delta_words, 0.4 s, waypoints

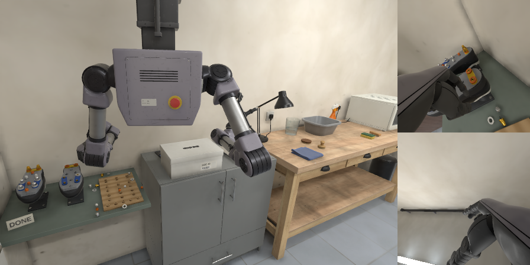R 253 246 1137, 72 -68 11, -50 -41 76, 96, tips 15 -12 123, 26 105 124, 5 106 125, -16 106 122, -40 102 103. L -617 613 1160, 0 100 2, 85 -1 53, 6, tips 15 -32 124, 22 -62 125, 5 -44 74, -11 -40 66, -27 -38 60. Base. Camera 813, 1 34 94, 100 -3 0

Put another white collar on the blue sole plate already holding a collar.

R right 0 tipaway 0 L right 35 down 92 away 2 tipnear 1 ccw 28 open 1t500500500i500500500m500500500r500500500l500500500 B500500500
